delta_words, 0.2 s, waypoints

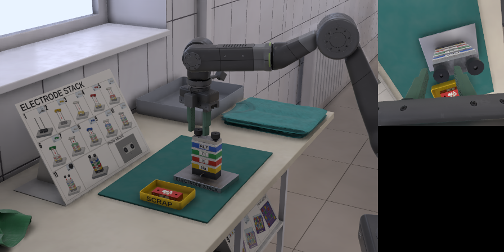R 29 580 1507, 0 100 0, 74 0 -67, 44. Camera 739, 0 35 94, 100 0 0

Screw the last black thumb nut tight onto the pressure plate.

R up 16 near 1
